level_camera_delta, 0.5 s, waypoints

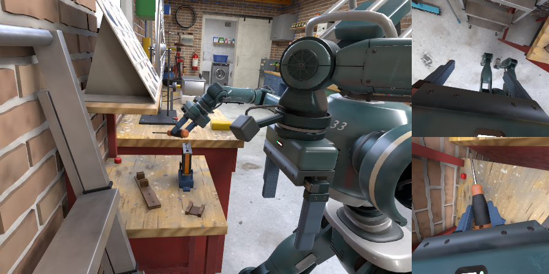R -84 306 950, -65 76 -7, 62 58 53, 33. L 129 217 327, 0 100 0, -14 0 99, 110. Base. Camera 444, 2 32 95, 100 -6 0

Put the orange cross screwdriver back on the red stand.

R487556534548438499468 L500500500 B500500500
